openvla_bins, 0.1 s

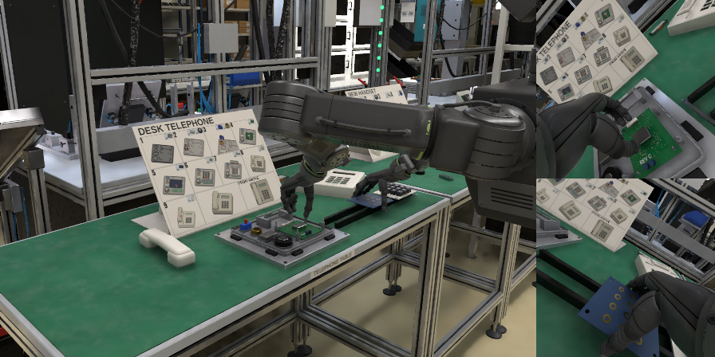R 290 68 1437, -27 94 20, -71 -34 62, 81, tips 13 -11 103, 18 89 104, 3 87 106, -11 88 102, -24 83 88. L 76 80 1230, 2 96 29, 73 19 -66, 31, tips 13 -17 104, 20 -61 105, 5 -62 105, -8 -34 56, -18 -33 50. Base. Camera 506, 0 -96 -29

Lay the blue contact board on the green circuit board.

128 124 127 128 128 128 228 128 128 128 128 128 128 128 128 128 128 128 128 128 128 128 128 128 128 128 128 128 100 128 128 128 128 128 128 128 128 128 128 128 128 128 128 128 128 128 128
